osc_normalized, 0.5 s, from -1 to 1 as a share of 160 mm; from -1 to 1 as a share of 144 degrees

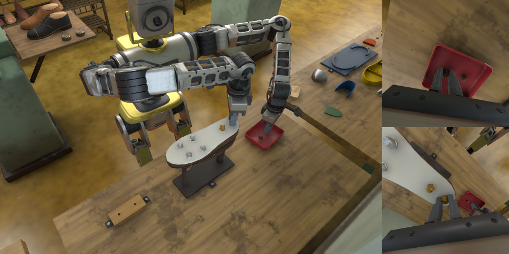R 388 94 224, 0 0 -100, -83 55 0, 16. L 378 324 25, 0 0 -100, 35 -94 0, 14. Base. Camera 820 -358 862, -56 37 -74, 55 83 1

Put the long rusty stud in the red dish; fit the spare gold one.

[0.001, 0.000, -0.007, 0.001, 0.000, -0.398, 1.00, 0.000, 0.000, 0.000, 0.000, 0.000, 0.000, 1.00, 0.000, 0.000, 0.000]
